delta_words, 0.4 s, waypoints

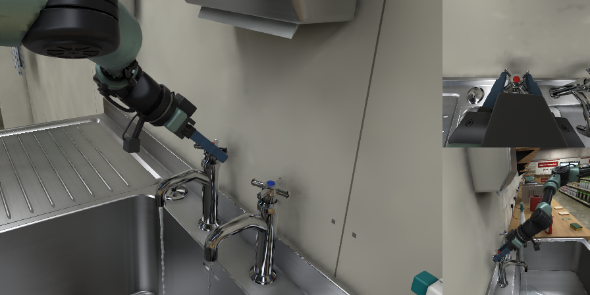R -3 331 728, 64 68 35, 48 0 -88, 43. Camera 1400, 1 41 91, 100 -3 0

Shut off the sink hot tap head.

R up 1 tipright 1 close 39
